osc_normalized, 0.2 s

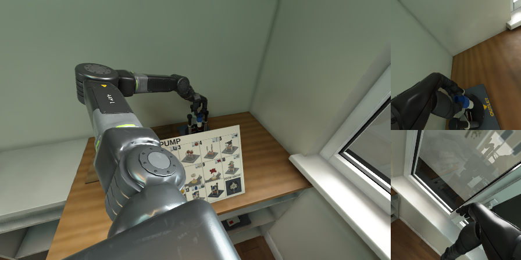R 441 -211 1309, 0 0 -100, 100 0 0, 96, tips 15 -12 123, 21 106 124, 4 106 125, -13 107 122, -28 104 102. L 327 672 1019, 2 1 -100, -97 -23 -2, 8, tips 16 -32 124, 24 -56 125, 6 -55 124, -11 -43 56, -22 -42 51. Base. Head 65 41. Camera 26 78 1484, 32 69 -65, 91 -42 0

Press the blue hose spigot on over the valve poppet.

[0.000, 0.000, 0.000, 0.000, 0.000, 0.000, -1.00, 0.000, 0.000, 0.000, 0.000, 0.000, 0.000, 0.000, 0.000, 0.000, 0.000, 0.000, 0.000, 0.000, 0.000, 0.000, 0.003, -0.003, -0.026, 0.000, 0.000, 0.000, 1.00, 0.000, 0.000, 0.000, 0.000, 0.012, -0.006, 0.000, 0.000, 0.000, 0.000, 0.000, 0.000, 0.000, 0.000, 0.000, 0.000, 0.000, 0.000, 0.000, 0.000]
